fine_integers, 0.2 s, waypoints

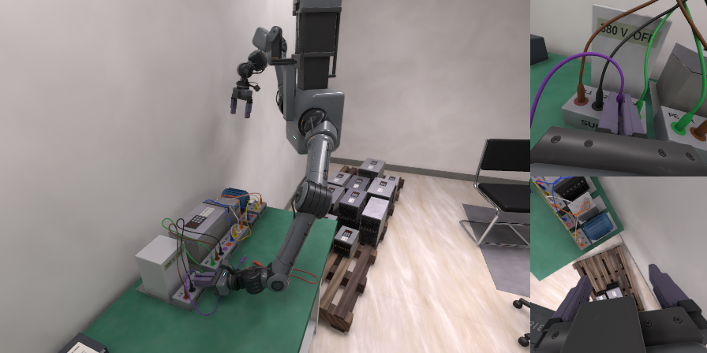R 313 -185 482, 18 5 -98, 61 -79 7, 94. L 545 478 65, 90 -38 -20, -39 -92 0, 10. Base. Camera 417 1217 817, -14 -88 -45, -99 17 -2
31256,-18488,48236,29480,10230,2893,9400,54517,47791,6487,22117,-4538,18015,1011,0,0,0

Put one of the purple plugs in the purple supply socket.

31258,-18516,48271,29478,10228,2890,9400,54528,47786,6388,22152,-4548,17995,2511,-3,0,-1
